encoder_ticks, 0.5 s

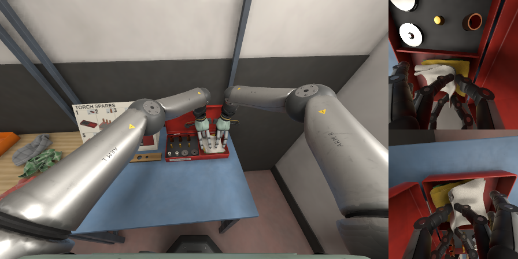R joints 97 14 -128 57 -54 31 -44, 676 -143 70, -1 17 -99, -100 -9 0, 0, tips 0 -10 146, 23 77 145, 0 8 149, -23 78 145. L joints 91 -14 -125 33 -60 34 -28, 671 -61 76, 2 -17 -99, 100 8 0, 0, tips 0 12 146, 23 -88 140, 0 -5 148, -23 -88 140. Torso joints 791. Base. Head 0 45. Camera 139 -1 669, 70 0 -71, 0 -100 0
3154,2205,597,2701,1431,2402,1548,0,0,-10,146,23,77,145,0,8,149,-23,78,145,3085,1894,631,2429,1369,2433,1730,0,0,12,146,23,-88,140,0,-5,148,-23,-88,140,791,0,0,2048,2048,2560

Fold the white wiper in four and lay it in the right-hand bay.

3154,2205,596,2701,1431,2402,1548,0,0,2,141,23,77,145,0,-11,140,-23,78,145,3088,1906,645,2450,1366,2416,1732,0,0,6,143,23,-88,140,0,4,144,-23,-88,140,791,0,0,2048,2048,2560
